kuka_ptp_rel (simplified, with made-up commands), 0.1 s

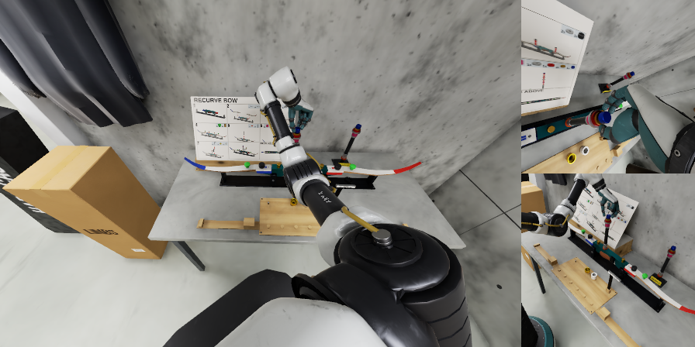R joints 51 27 69 -19 -111 51, 499 -537 350, -14 2 -99, 14 -99 -4, 28, tips 13 25 124, 24 68 125, 6 69 125, -10 42 57, -22 41 52. Torso joints 442. Base. Head -34 47. Camera 59 -50 756, 56 -38 -73, -57 -82 0

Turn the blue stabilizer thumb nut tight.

GRIP(36.0)
SET_middle({middle_x 0.2, middle_y -1.3, middle_z 0.0})
SET_ring({ring_x 0.0, ring_y 0.4, ring_z 2.8})
SET_little({little_x 1.0, little_y -1.4, little_z 3.0})
